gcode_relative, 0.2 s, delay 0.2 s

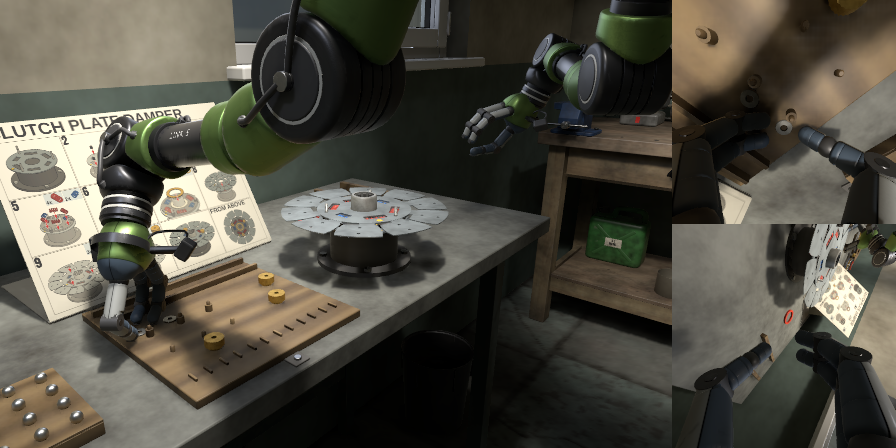R 431 -446 158, 50 69 -52, -2 61 79, 26, tips 0 -23 146, 12 21 147, -12 21 147. L 506 297 2, 0 0 -100, -64 76 0, 27, tips 0 23 129, 12 -21 130, -12 -22 131. Base. Camera -85 558 347, 64 -70 -32, -74 -67 -1

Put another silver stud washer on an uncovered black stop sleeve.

T2 G91 G1 X0.0 Y0.0 Z0.0 A0.0 B0.0 C0.0 S27.8
